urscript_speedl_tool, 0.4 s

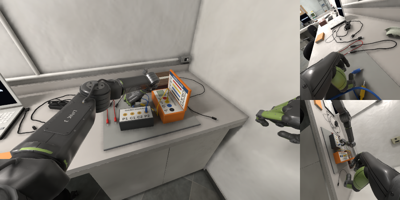R 306 248 191, 4 87 49, -79 -27 55, 14, tips 17 27 106, 17 68 108, 6 44 74, -10 40 66, -21 39 60. L -107 486 575, -5 97 24, 98 0 20, 12, tips 17 -28 107, 18 -66 107, 6 -43 74, -10 -40 66, -21 -39 59. Base. Camera 1439, 0 63 78, 100 0 0

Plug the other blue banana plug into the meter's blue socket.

speedl(in_tool([0.000, 0.000, 0.000, 0.00, 0.00, 0.00]), a=5) # right
rq_move(218) # right
set_thumb([0.000, 0.000, 0.000]) # right
set_index([0.000, 0.000, 0.000]) # right
set_middle([0.000, 0.000, 0.000]) # right
set_ring([0.000, 0.000, 0.000]) # right
set_little([0.000, 0.000, 0.000]) # right
speedl(in_tool([-0.004, -0.004, 0.026, 0.01, 0.01, 0.03]), a=5) # left
rq_move(224) # left
set_thumb([0.000, 0.000, 0.000]) # left
set_index([0.000, 0.000, 0.000]) # left
set_middle([0.000, 0.000, 0.000]) # left
set_ring([0.000, 0.000, 0.000]) # left
set_little([0.000, 0.000, 0.000]) # left
set_base([0.000, 0.000, 0.000])
